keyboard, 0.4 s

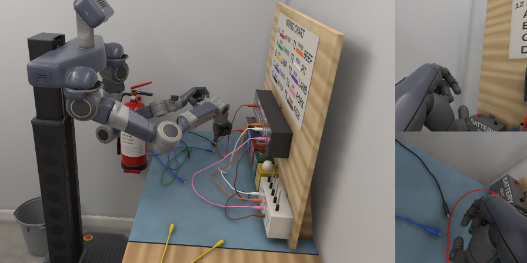R 139 719 1500, 0 100 0, 30 0 95, 10, tips 18 29 106, 18 64 107, 6 43 74, -10 40 66, -21 39 60. L 88 562 1583, 94 33 8, -19 69 -70, 11, tips 17 -28 107, 18 -66 108, 6 -44 74, -10 -40 66, -22 -40 59. Base. Camera 786, 3 41 91, 100 -7 0

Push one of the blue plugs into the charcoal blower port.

R> a16 f22 w6 i1 L> x1
